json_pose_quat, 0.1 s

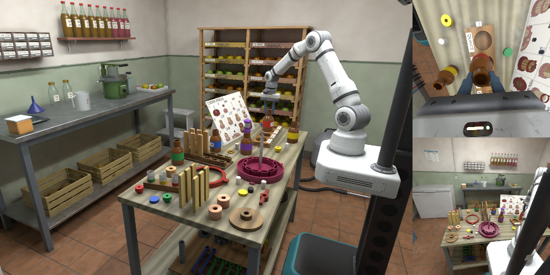R 510 -333 196, 0 1 -100, 100 -5 0, 38. Base. Camera 135 1318 647, 42 -84 -35, -90 -45 0
{"arm": {"position": [0.510, -0.333, 0.196], "rotation": [0.003, -0.723, -0.691, -0.003], "gripper": 0.038}, "base": [0.000, 0.000, 0.000]}

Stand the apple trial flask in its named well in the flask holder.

{"arm": {"position": [0.519, -0.346, 0.194], "rotation": [0.000, -0.756, -0.655, -0.002], "gripper": 0.030}}
